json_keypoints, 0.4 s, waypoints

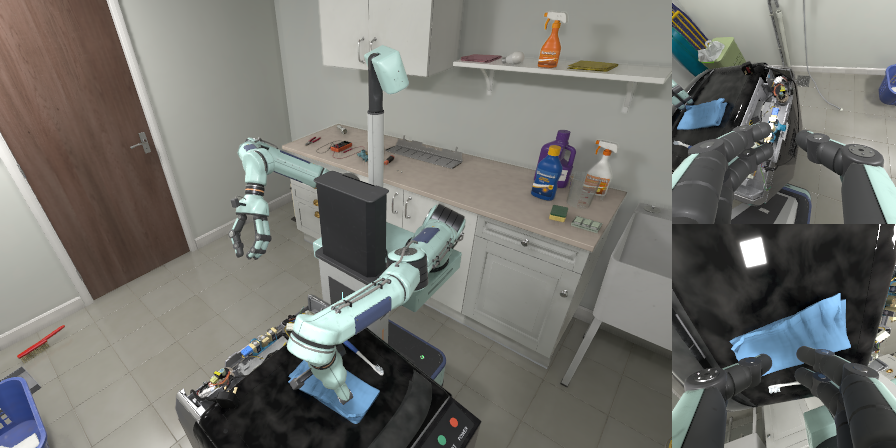R -583 -302 1054, 30 18 -94, 23 94 25, 30, tips 0 -27 177, 15 25 178, -15 26 178. L -500 139 1189, -54 -29 -79, -29 95 -15, 30, tips 0 27 177, 15 -25 178, -15 -25 178. Camera -961 -733 1869, 59 60 -54, 69 -73 -6
{"right": {"points": [-618.5, -323.3, 1166.1, -588.3, -325.4, 1047.3, -577.0, -278.4, 1059.9], "thumb": [0.0, -27.0, 176.7], "index": [15.2, 25.4, 178.4], "middle": [-15.2, 25.7, 178.1]}, "left": {"points": [-434.5, 174.1, 1283.4, -506.7, 162.7, 1185.0, -492.4, 115.6, 1192.6], "thumb": [0.0, 27.0, 176.6], "index": [15.2, -25.5, 178.1], "middle": [-15.2, -25.1, 178.2]}}

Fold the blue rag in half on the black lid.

{"right": {"points": [-588.7, -344.5, 1147.9, -577.7, -346.5, 1025.7, -563.7, -298.4, 1037.0], "thumb": [0.0, -26.9, 176.8], "index": [15.2, 25.1, 178.3], "middle": [-15.2, 25.9, 178.5]}, "left": {"points": [-451.0, 121.4, 1265.5, -524.0, 112.4, 1167.4, -510.0, 65.1, 1174.0], "thumb": [0.0, 26.8, 176.6], "index": [15.2, -25.9, 178.4], "middle": [-15.2, -25.8, 178.7]}}
